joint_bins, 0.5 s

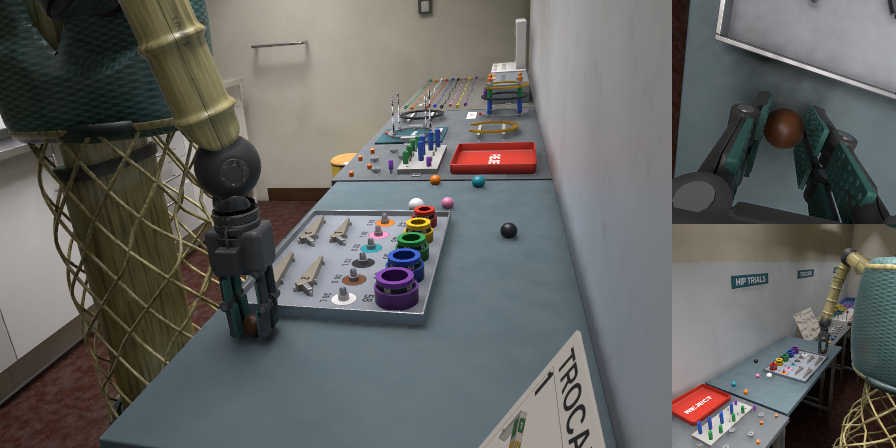R joints 122 41 -7 112 -80 -14 -53, 536 -511 27, 0 0 -100, 100 7 0, 32. Torso joints 819. Base. Camera 919 -1125 431, -34 87 -35, 94 33 -9

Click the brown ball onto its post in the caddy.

145 123 132 138 141 115 124 51 128 128 128 128
